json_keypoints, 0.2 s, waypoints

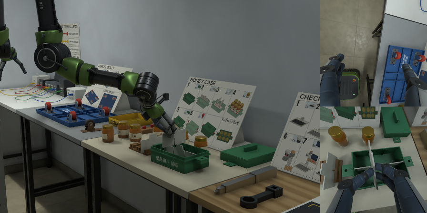R 431 -463 121, 57 -15 -81, -10 -99 12, 0, tips 0 -6 144, 12 7 146, -12 8 146. L 302 690 249, 17 17 -97, 99 -2 17, 126, tips 0 75 145, 12 -74 147, -12 -74 147. Base. Camera -557 -1558 507, 64 74 -19, 76 -65 0
{"right": {"points": [363.1, -444.7, 218.3, 432.0, -453.0, 119.8, 430.1, -472.8, 122.2], "thumb": [0.0, -6.0, 144.0], "index": [11.5, 7.4, 146.2], "middle": [-11.5, 7.7, 145.7]}, "left": {"points": [281.3, 669.8, 365.3, 373.6, 689.0, 261.1, 229.7, 691.9, 236.5], "thumb": [0.0, 75.2, 145.4], "index": [11.5, -74.1, 146.5], "middle": [-11.5, -74.1, 146.5]}, "base": [0.0, 0.0, 0.000]}

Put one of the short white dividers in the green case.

{"right": {"points": [363.0, -444.5, 215.7, 431.6, -453.2, 117.2, 429.6, -473.0, 119.6], "thumb": [0.0, 20.0, 127.0], "index": [11.5, -16.4, 133.3], "middle": [-11.5, -14.2, 134.1]}, "left": {"points": [281.1, 670.1, 365.0, 373.5, 689.3, 261.0, 229.6, 692.2, 236.2]}}
